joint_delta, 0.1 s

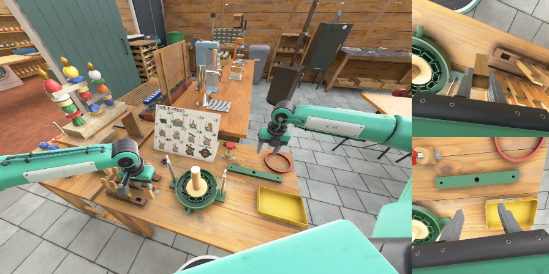R joints 101 74 -107 118 -90 83 -112, 482 -391 221, 0 0 -100, -41 -91 0, 60. L joints 89 43 -102 121 82 -79 -121, 469 153 167, 0 0 -100, 34 94 0, 26. Torso joints 677. Base. Camera 136 -20 695, 72 -17 -67, -23 -97 0

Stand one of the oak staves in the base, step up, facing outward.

R500500500501500500500500 L493426521506503479739489 B500500500
